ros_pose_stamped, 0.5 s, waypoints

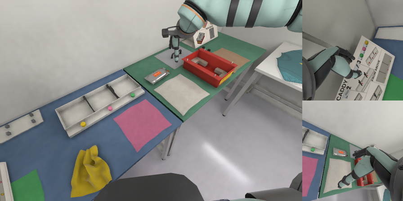R 555 -152 421, 0 0 -100, 100 0 0, 81, tips 13 -10 103, 18 89 104, 3 89 105. L 170 670 338, 5 -17 -98, 14 -98 17, 40, tips 13 -16 104, 18 -68 106, 4 -69 105. Base. Camera 72 -6 716, 63 -7 -77, -11 -99 0
right_pose: {position: {x: 0.5553, y: -0.1523, z: 0.4213}, orientation: {x: 0.708, y: 0.707, z: 0.000, w: 0.003}}
right_gripper: {position: 0.0806}
right_thumb: {thumb_x: 0.0126, thumb_y: -0.0103, thumb_z: 0.1033}
right_index: {index_x: 0.0178, index_y: 0.0890, index_z: 0.1043}
right_middle: {middle_x: 0.0034, middle_y: 0.0895, middle_z: 0.1053}
left_pose: {position: {x: 0.1696, y: 0.6703, z: 0.3379}, orientation: {x: 0.994, y: 0.072, z: 0.020, w: 0.085}}
left_gripper: {position: 0.0396}
left_thumb: {thumb_x: 0.0131, thumb_y: -0.0162, thumb_z: 0.1044}
left_index: {index_x: 0.0179, index_y: -0.0676, index_z: 0.1055}
left_middle: {middle_x: 0.0036, middle_y: -0.0691, middle_z: 0.1053}
base: {forward: 0.0000, left: 0.0000, turn_left: 0.000}

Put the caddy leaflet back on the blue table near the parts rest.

right_pose: {position: {x: 0.5556, y: -0.1528, z: 0.4214}, orientation: {x: 0.707, y: 0.707, z: -0.001, w: -0.001}}
left_pose: {position: {x: 0.0871, y: 0.6892, z: 0.3139}, orientation: {x: 0.955, y: 0.270, z: 0.034, w: 0.116}}
left_gripper: {position: 0.0387}
left_thumb: {thumb_x: 0.0126, thumb_y: -0.0139, thumb_z: 0.1043}
left_index: {index_x: 0.0179, index_y: -0.0649, index_z: 0.1055}
left_middle: {middle_x: 0.0036, middle_y: -0.0651, middle_z: 0.1053}
base: {forward: 0.0001, left: 0.0000, turn_left: 0.000}
